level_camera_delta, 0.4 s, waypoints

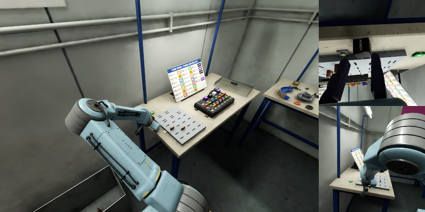R -44 666 628, 31 87 39, -79 1 61, 37. Base. Head -38 38. Camera 711, 0 62 78, 100 0 0

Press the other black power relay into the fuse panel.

R505527508500502500500 B500500500
